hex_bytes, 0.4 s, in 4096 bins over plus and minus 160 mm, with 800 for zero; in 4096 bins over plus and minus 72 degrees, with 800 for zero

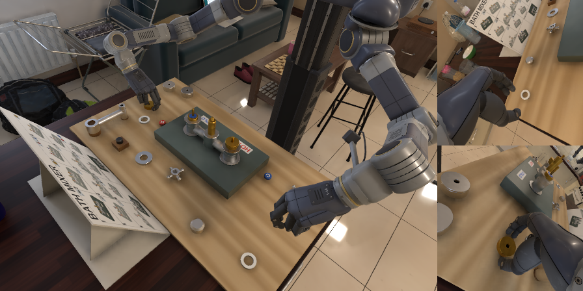R -217 683 844, 2 100 0, 79 -1 -62, 50, tips 15 15 124, 24 79 125, 6 79 125, -10 40 66, -21 39 60. L 197 525 285, 0 100 -1, 100 0 3, 35, tips 15 -22 125, 24 -72 126, 7 -72 126, -10 -40 66, -22 -40 59. Base. Camera 713, 5 73 68, 100 -7 0

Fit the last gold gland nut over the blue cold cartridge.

7FC7FF8058008008008FC7FF8327FF8007CA8008007BE800800800800800800800800800800800800800A21800800800800800800800800800800800800800800800800800800
